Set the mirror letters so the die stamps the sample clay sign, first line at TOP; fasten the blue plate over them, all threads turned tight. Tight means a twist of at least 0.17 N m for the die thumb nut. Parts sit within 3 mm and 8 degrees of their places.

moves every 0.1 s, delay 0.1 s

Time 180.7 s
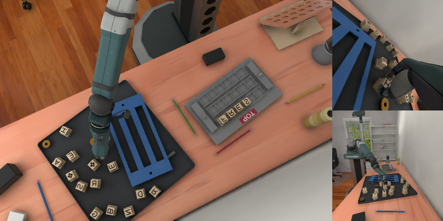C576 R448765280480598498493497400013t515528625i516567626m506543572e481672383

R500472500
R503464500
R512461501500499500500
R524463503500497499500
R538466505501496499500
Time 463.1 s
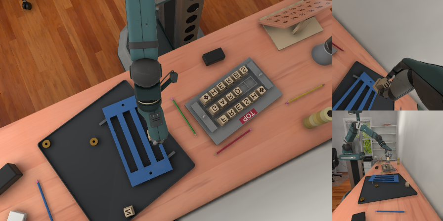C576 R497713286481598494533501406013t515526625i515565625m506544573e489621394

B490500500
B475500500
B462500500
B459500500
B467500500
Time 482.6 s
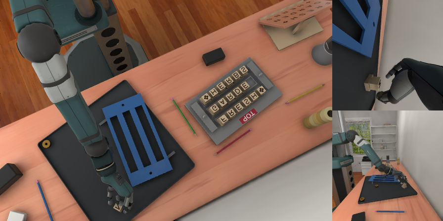C576 R466760230477563426589483458027t515518625i515576626m507544574e428662333

R500507500510501502500t500504500i500494500
R500508501510501503500t500504500i500494500
R500508500510501503500t500504500i500494500
R501507500508500503500t500504500i500494500
R501504500505500501500t500505500i500494500
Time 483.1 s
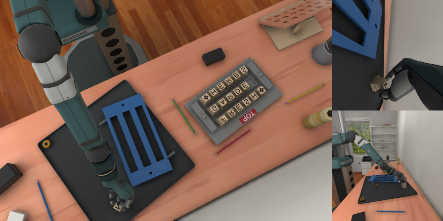C576 R466765231473573437589494455016t516525625i515567626m507544574e428663332

Rt500505500i500494500
Rt500501499i500497499
R500500501501500500500
R499500500503502498500m500500499
R499500499507505496500
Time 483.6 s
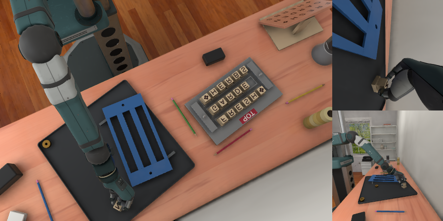C576 R466765231472575440589496454013t515526624i515564625m507544574e429664332

R499499497512509493500t500502500
R500499497516514490500
R499498496518519486500
R499498496519523484500
R498498496517525482500
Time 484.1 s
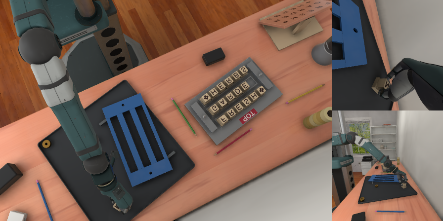C576 R466765230476591467575496434013t514525624i515564625m507544573e428666331

R498499497515526482500
R497499497512525483500
R498500498509522485500
R498500499505516488500
R498500499503511492500
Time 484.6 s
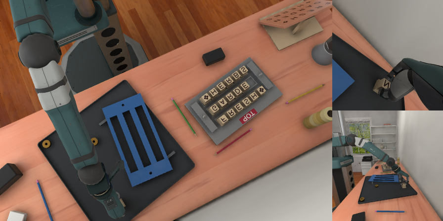C576 R465766230497600495540497409013t515525624i515564625m507544573e426670330

hold
R499499500
R500493500500500500500
R500484500
R500472500
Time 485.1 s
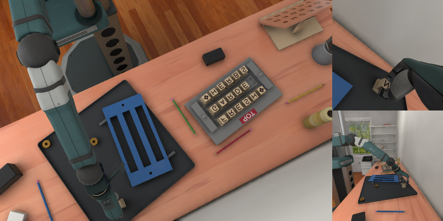C576 R465764230501600497534496406014t515525624i515564625m507544573e425670330

R500463502
R500459507500499500500
R501457514500498501500
R501453523500496502500
R502450532500495503500
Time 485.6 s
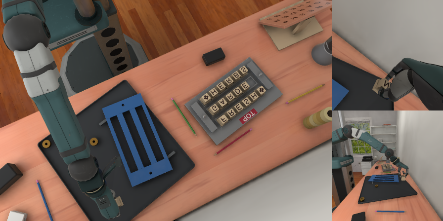C576 R465745234501600496535496407014t515525624i515564625m507544573e424654334

R502449538500494503500
R503450540500493504500
R503454538501493504500
R503460533501494503500
R502471525501496502500
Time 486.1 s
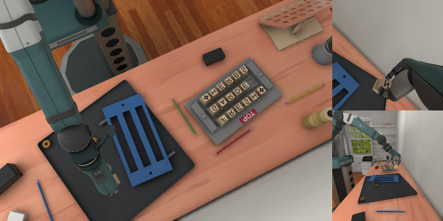C576 R466720252496600495546498411014t515525624i515564625m507544573e422628349

R501481517500497502500
R501490509
hold
R501500500501500500500
hold
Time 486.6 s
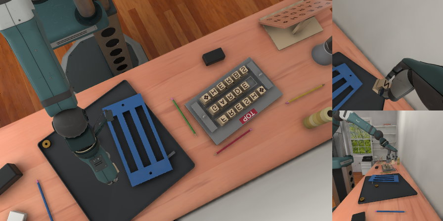C576 R466713258494600495549498413014t515525624i515564625m507544573e420620356

R500500500
hold
B496500500
B489500500
B481500500
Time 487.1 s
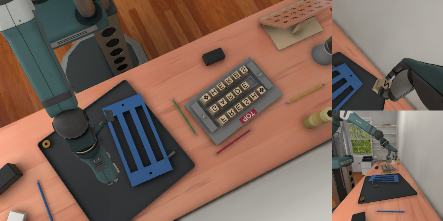C576 R467713258494600495549499413014t515525624i515564625m507544573e421621356

B473500500
B465500500
B458500500
B451500500
B445500501
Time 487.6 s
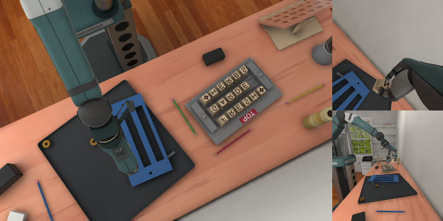C576 R482713266494600495549499413014t515525624i515564625m507544573e434621362

B439500501
B435500501
B431500500
B428500500
B426500500
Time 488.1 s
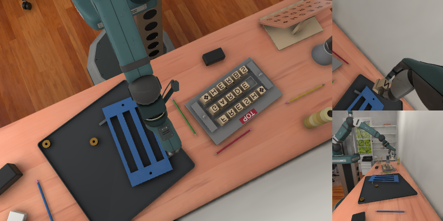C576 R511713280494600495549499413014t515525624i515564625m507544573e462621376

B424500500
B424500501
B424500501
B425500501
B427500500
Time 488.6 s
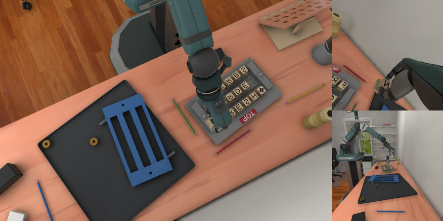C576 R546713297494600495549499413014t515525624i515564625m507544573e496621393

B430500500
B434500500
B439500501
B445500501
B451500501
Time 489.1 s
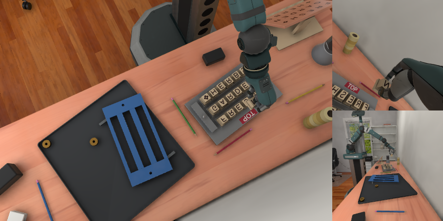C576 R577713312494600495549499413014t515525624i515564625m507544573e528621409

B457500500
B464500500
B471500500
B480500500
B488500500
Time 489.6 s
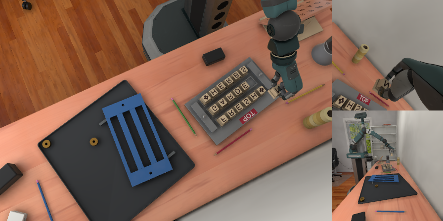C576 R595713321494600495549499413014t515525624i515564625m507544573e547621418

hold
hold
hold
hold
hold
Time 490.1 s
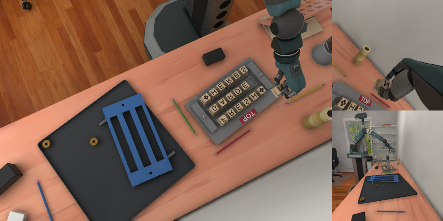C576 R596713322494600495549499413014t515525624i515564625m507544573e549621419

R498505505t501504500m500500499
R496511511499500500500t501505499i500498499m500500498
R494521519498499499500
R492528526498499499500i500497499m500500498
R490537534497499499500
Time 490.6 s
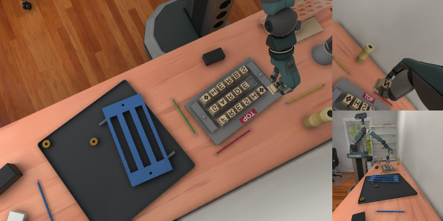C576 R594719327495600493550497413012t516527624i515565625m507544571e549619421

R489542538497499499500t500503500m500500498
R489544536497499499500
R490542531498499499500
R493540522
R496537514
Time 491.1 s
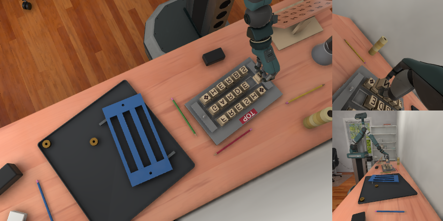C576 R589740344497599489551492415013t515527625i515565625m507544569e550619421

R498530506500500500500
R499522502
R500511500
hold
hold
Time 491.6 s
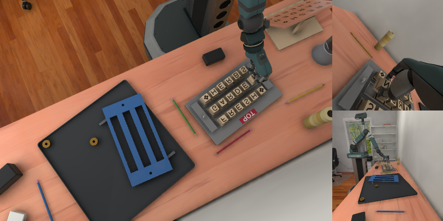C576 R588752346497599489551492415013t515527625i515565625m507544569e553626415

hold
R500507500500499500500
R501514501500499501500
R501519501501498502500
R501518500501498502500
R500513500
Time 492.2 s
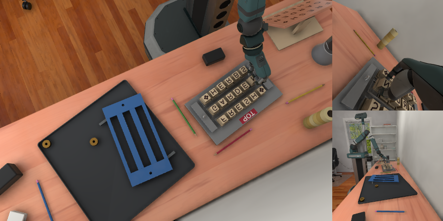C576 R589758346495599489553493416013t515527625i515565625m507544569e554629413

R500507500
hold
R499500501
hold
R498501500
